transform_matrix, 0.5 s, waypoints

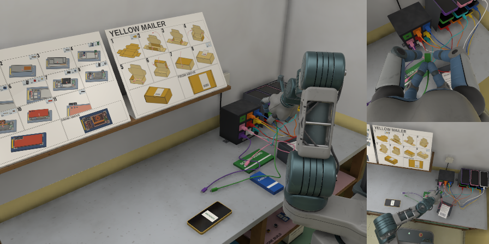R -220 -513 204, -39 -59 -71, -31 81 -49, 22, tips 0 -31 157, 30 0 158, 0 11 156, -10 0 156. Base. Camera 877 217 854, -57 -67 -47, -75 66 -1
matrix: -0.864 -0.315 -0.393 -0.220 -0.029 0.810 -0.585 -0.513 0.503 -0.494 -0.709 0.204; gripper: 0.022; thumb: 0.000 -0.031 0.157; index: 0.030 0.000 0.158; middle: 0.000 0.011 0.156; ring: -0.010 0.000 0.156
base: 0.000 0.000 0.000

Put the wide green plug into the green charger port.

matrix: -0.730 -0.682 -0.037 -0.219 -0.464 0.535 -0.706 -0.589 0.501 -0.498 -0.707 0.158; gripper: 0.007; thumb: 0.000 -0.031 0.158; index: 0.031 0.000 0.158; middle: 0.000 -0.005 0.147; ring: 0.005 0.000 0.147
